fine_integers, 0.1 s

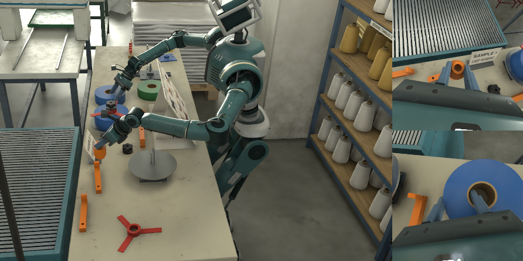R 594 -260 43, 56 26 -79, 41 -91 -1, 60. L 617 354 171, 65 -27 -71, -38 -92 0, 29. Base. Camera 471 1781 1139, -13 -83 -54, -99 12 6
59392,-25987,4339,-27806,-5875,-9538,5983,61678,35449,17121,27156,-5343,11268,2911,0,0,0

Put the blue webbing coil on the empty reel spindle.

59405,-25888,5538,-27804,-5852,-9564,5000,61669,35447,17156,27153,-5344,11277,1976,-1,-1,0
